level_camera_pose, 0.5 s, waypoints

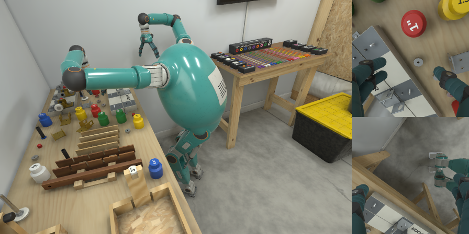R -226 382 1349, -1 100 0, 92 0 -40, 126, tips 0 -75 146, 12 74 147, -12 74 147. L -497 462 958, 10 99 3, -97 9 23, 72, tips 0 45 145, 12 -45 147, -12 -44 147. Base. Camera 1443, -4 57 82, 100 7 0
R443595587499600500592500460126t500500500i500500500m500500500 L376616490510599503403509523072t500500500i500500500m500500500 B500500500

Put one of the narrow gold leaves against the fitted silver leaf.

L356617461506600501405506469073
